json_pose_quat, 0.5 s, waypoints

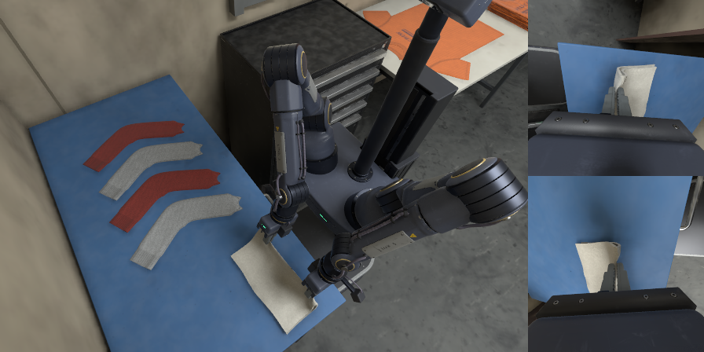R 389 35 918, 31 1 -95, -95 -4 -31, 4. L 377 233 917, 31 2 -95, 95 3 31, 4. Base. Camera 625 331 1836, -32 -45 -83, -84 55 2
{"right": {"position": [0.389, 0.035, 0.918], "rotation": [0.113, -0.713, 0.683, -0.108], "gripper": 0.004}, "left": {"position": [0.377, 0.233, 0.917], "rotation": [0.109, 0.685, 0.711, 0.115], "gripper": 0.004}, "base": [0.000, 0.000, 0.000]}

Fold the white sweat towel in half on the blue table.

{"right": {"position": [0.361, 0.034, 0.886], "rotation": [0.139, -0.708, 0.680, -0.133], "gripper": 0.000}, "left": {"position": [0.348, 0.232, 0.886], "rotation": [0.132, 0.683, 0.705, 0.140], "gripper": 0.000}}
